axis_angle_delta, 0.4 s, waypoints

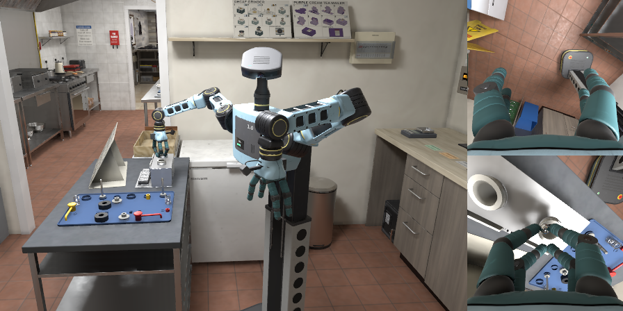R 250 -669 169, 1 1 -100, -16 99 1, 13, tips 19 -15 130, 19 14 131, -19 10 131, -19 -4 130. L 345 478 367, 0 0 -100, 0 -100 0, 112, tips 19 66 131, 19 -66 131, -19 -66 131, -19 66 131. Base. Camera 912 1260 820, -48 -82 -31, -87 50 1

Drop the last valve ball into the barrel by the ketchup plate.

right position: -2.9 -9.0 -0.2; rotation: -0.28 0.30 -0.91 2.1; gripper: 0.0; thumb: 0.0 0.1 0.0; index: 0.0 -0.3 -0.1; middle: 0.0 -0.1 -0.1; ring: 0.0 0.1 -0.1
left position: 0.0 0.0 0.0
base: 0.0 0.0 0.0
